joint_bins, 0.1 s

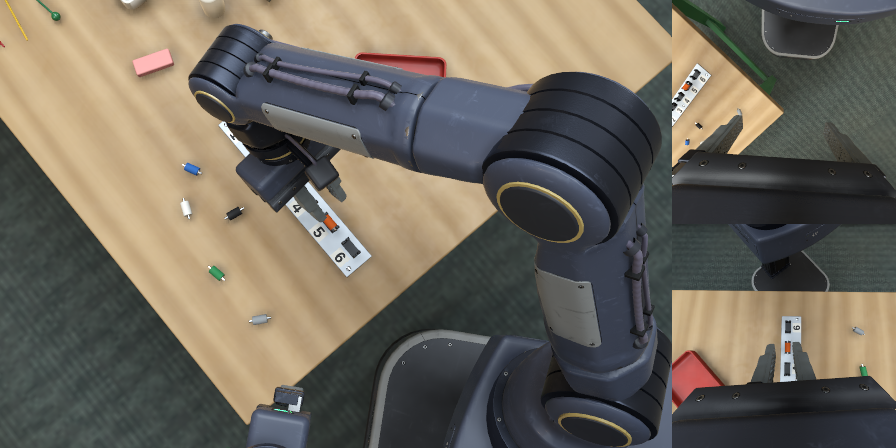R joints 13 25 -11 88 -5 88 15, 374 -346 897, -40 30 -87, 57 82 2, 23. L joints -49 33 -2 84 -13 78 52, 370 -75 999, 0 0 -100, 0 100 0, 110. Torso joints 421. Camera 335 -205 1713, 3 -14 -99, -99 -16 0

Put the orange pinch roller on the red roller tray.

131 135 127 130 132 123 129 53 128 128 128 128 128 128 128 255 128
